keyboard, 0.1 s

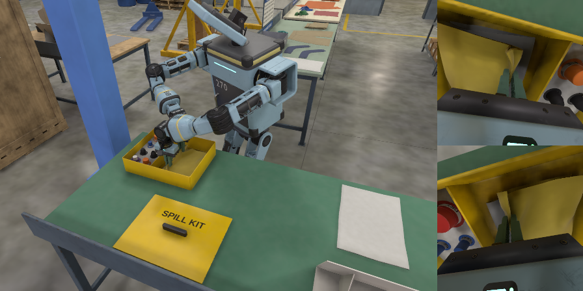R -212 942 1254, 1 100 1, 92 0 -39, 6. L -265 942 1130, 0 100 1, -92 0 39, 7. Base. Camera 996, -1 59 81, 100 1 0

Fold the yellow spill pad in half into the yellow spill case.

R> a3 f3 w2 x1 L> a3 f3 w1 x2
